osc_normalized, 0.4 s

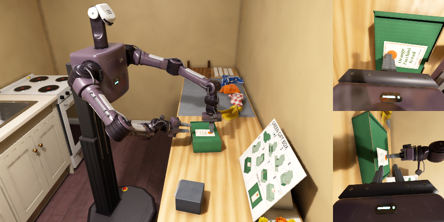R 488 111 135, 75 59 -29, 29 10 95, 28. L 614 196 87, 3 1 -100, -95 -32 -3, 0. Base. Camera 805 -1075 870, -32 84 -45, 94 33 -4

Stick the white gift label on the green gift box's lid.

[-0.137, -0.122, 0.116, -0.003, 0.008, 0.001, 0.49, -0.164, -0.058, 0.162, 0.007, -0.009, 0.000, 0.46, 0.000, 0.000, 0.000]
